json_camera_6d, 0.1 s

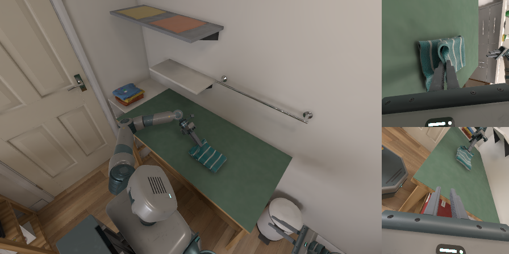R 404 465 833, -55 -19 81, 49 -86 13, 26. L 64 126 1172, 59 80 8, 46 -25 -85, 7. Base. Camera 995, 2 -68 -73
{"right": {"position": [0.404, 0.465, 0.833], "rotation": [-0.676, -0.465, -0.571, 0.487, -0.864, 0.127], "gripper": 0.026}, "left": {"position": [0.064, 0.126, 1.172], "rotation": [0.665, -0.540, 0.515, 0.460, -0.248, -0.853], "gripper": 0.007}, "base": [0.000, 0.000, 0.000]}

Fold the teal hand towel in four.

{"right": {"position": [0.404, 0.465, 0.833], "rotation": [-0.676, -0.465, -0.572, 0.487, -0.864, 0.127], "gripper": 0.026}, "left": {"position": [0.058, 0.128, 1.181], "rotation": [0.665, -0.539, 0.517, 0.443, -0.273, -0.854], "gripper": 0.006}, "base": [0.000, 0.000, 0.000]}
